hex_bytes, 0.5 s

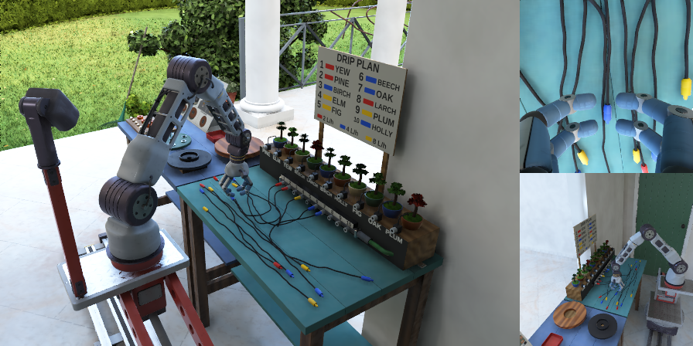R -97 878 1525, -7 100 -3, -90 -8 -42, 21, tips 19 -19 130, 18 19 131, -18 19 131, -18 -19 131. Base. Camera 915, 0 46 89, 100 0 0

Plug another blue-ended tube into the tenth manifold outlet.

7DA865806A9E7F8848D46800800800800800800800800800800800800800800800
